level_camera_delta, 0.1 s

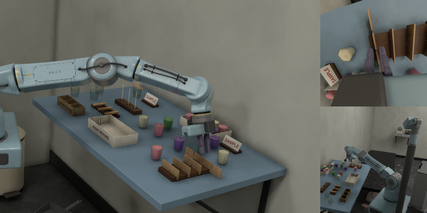R 234 734 1601, 22 92 -32, -82 0 -57, 12. Base. Camera 806, 4 35 94, 99 -11 0

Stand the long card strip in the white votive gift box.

R500502500500500500500 B500500500
